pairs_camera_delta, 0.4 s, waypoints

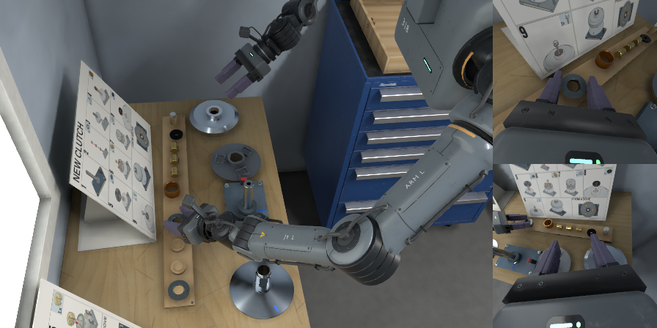R -55 -213 1348, -75 63 17, -44 -69 58, 58. L -175 138 1247, -68 -5 73, 62 -58 53, 49. Base. Camera 1073, 3 -66 -75

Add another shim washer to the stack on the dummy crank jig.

R: position x=+0 y=+1 z=-1 rotation rx=-0.1 ry=+0.1 rz=+0.0 | L: position x=+83 y=-70 z=-48 rotation rx=-0.1 ry=+0.0 rz=+0.0 grip=-6 | base forward=+0 left=+0 turn_left=+0.0
